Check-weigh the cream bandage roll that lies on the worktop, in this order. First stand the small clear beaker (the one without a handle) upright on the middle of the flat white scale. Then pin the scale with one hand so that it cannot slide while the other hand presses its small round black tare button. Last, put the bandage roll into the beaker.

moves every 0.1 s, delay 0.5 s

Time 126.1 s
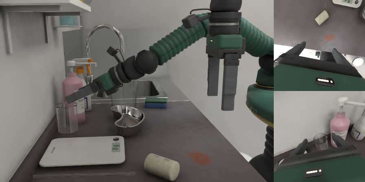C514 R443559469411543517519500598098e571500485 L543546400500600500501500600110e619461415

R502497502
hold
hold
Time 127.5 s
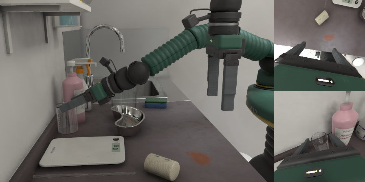C514 R435570471411542516518500598082e564514486 L543546400500600500501500600110e619461415

hold
hold
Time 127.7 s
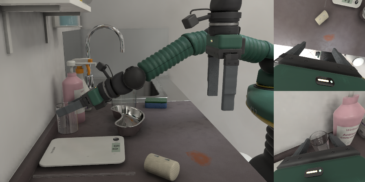C514 R432573471411542516518500598082e562519486 L543546400500600500501500600110e619461415

hold
hold
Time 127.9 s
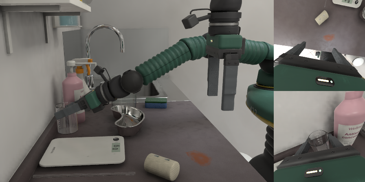C514 R431574472411542516518500598073e561520486 L543546400500600500501500600110e619461415

R501495501
R501489501
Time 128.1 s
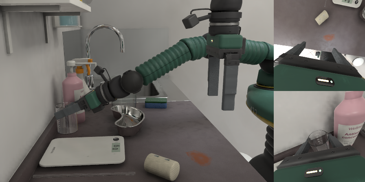C514 R431574472411542516518500598073e561520486 L543546400500600500501500600110e619461415

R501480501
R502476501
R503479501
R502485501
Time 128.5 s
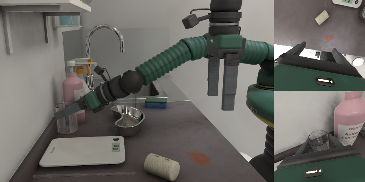C514 R431574472411542516518500598073e561520486 L543546400500600500501500600110e618461415

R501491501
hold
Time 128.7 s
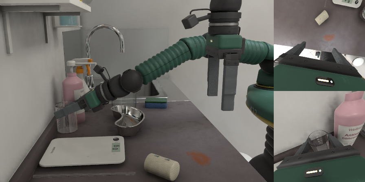C514 R430572472411542516518500598073e562518487 L543546400500600500501500600110e619461415

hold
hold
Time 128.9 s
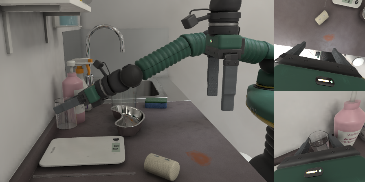C514 R431567472411542516518500598074e562515488 L543546400500600500501500600110e619461415

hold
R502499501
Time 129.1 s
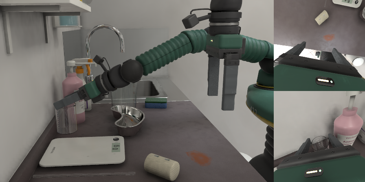C514 R431565472411542516518500598074e562515488 L543546400500600500501500600110e619461415

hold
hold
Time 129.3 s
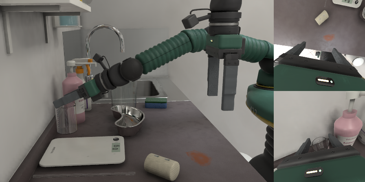C514 R431564472411542516518500598073e562515488 L543546400500600500501500600110e619461415

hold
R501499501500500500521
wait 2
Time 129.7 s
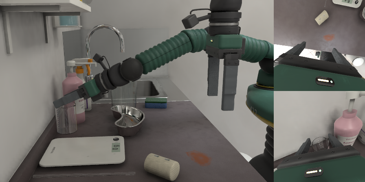C514 R431564472410541517518500598061e562515488 L543546400500600500501500600110e619461415

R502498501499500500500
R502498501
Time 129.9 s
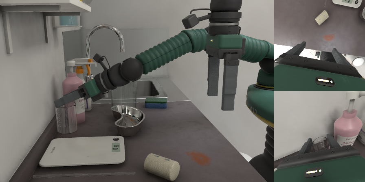C514 R431564471411541516518500598061e562515488 L543546400500600500501500600110e619461415

R501503501
R501509501
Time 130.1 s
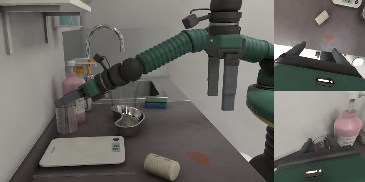C514 R431564471411541517518500598075e562515488 L543546400500600500501500600110e619461415

R501515500
R500520500500500499500
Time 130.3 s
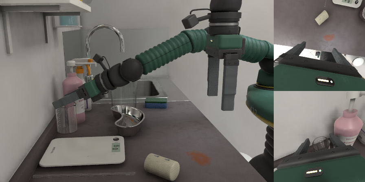C514 R431565471411542517518500598082e562515488 L543546400500600500501500600110e619461415

R500518500
R501514500500500500478
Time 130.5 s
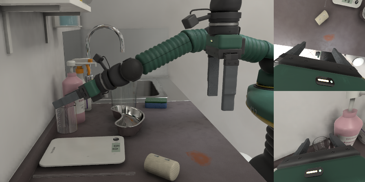C514 R431565471411542516518501598082e562515488 L543546400500600500501500600110e619461415

R502507501
hold
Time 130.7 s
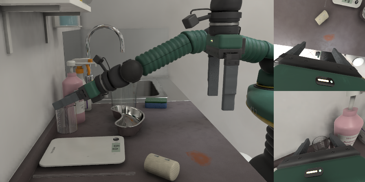C514 R431567471411542516518501598082e562517487 L543546400500600500501500600110e619461415

R502500502
hold
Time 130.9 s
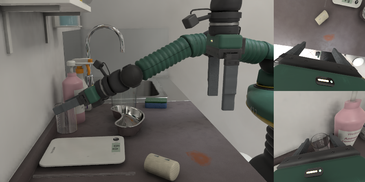C514 R430572471411542517518500598082e561520487 L543546400500600500501500600110e619461415

hold
hold
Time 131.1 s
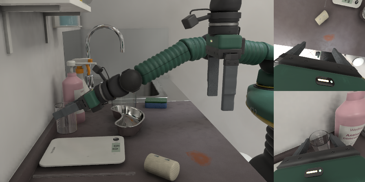C514 R430575471411542517518500598074e561522486 L543546400500600500501500600110e619461415

hold
hold
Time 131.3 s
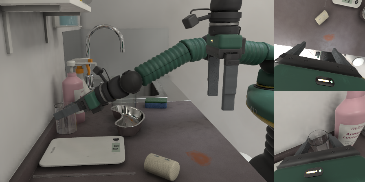C514 R430575471411542516518500598073e561522486 L543546400500600500501500600110e619461415

R502495502
R502490502
R501481501
R501476501
R502478501
R502484501
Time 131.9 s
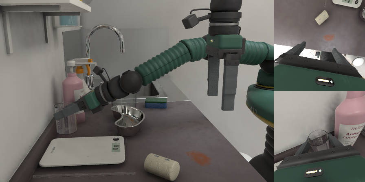C514 R430575471411542516518500598073e561521486 L543546400500600500501500600110e619461415

R501491501
R501496501
